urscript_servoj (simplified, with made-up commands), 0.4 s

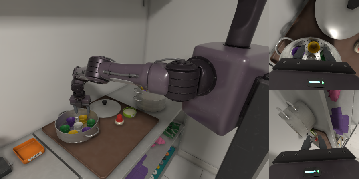R joints -48 33 35 124 -54 6 153, 359 -280 151, 62 58 -53, -71 12 -70, 28. L joints 85 31 -121 40 -53 25 -104, 653 366 81, 15 -9 -98, -55 -83 0, 63. Torso joints 851. Base. Camera -195 572 676, 73 -51 -45, -55 -83 6
right: servoj([-0.8456, 0.5794, 0.6131, 2.1702, -0.9501, 0.1076, 2.6759])
right: rq_move(191)
left: servoj([1.4789, 0.5421, -2.1073, 0.6907, -0.9253, 0.4298, -1.8229])
left: rq_move(108)
set_torso([0.851])
set_base([0.000, 0.000, 0.0000])

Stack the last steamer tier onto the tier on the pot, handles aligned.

right: servoj([-0.8444, 0.5801, 0.6124, 2.1698, -0.9502, 0.1068, 2.6770])
left: servoj([1.5699, 0.6653, -1.9840, 0.9432, -1.0241, 0.2275, -1.5459])
left: rq_move(148)
set_base([0.000, 0.000, -0.0005])
